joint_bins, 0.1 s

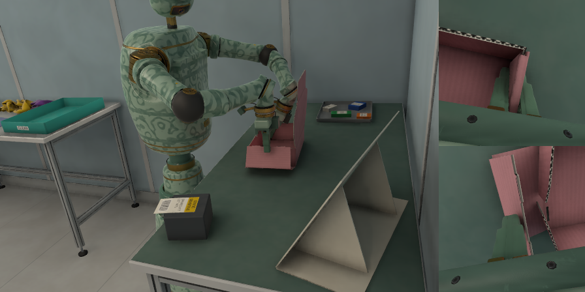R joints 78 43 -85 108 109 -106 97, 443 -189 98, 0 -1 -100, -2 100 -1, 0. L joints 82 26 -104 87 131 -98 90, 388 118 29, -44 0 -90, -1 100 0, 9. Torso joints 344. Base. Camera 726 -1304 595, -35 86 -38, 94 33 -12

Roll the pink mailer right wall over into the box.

131 124 127 128 131 126 133 1 128 128 128 128 128 128 128 16 128 128 128 128
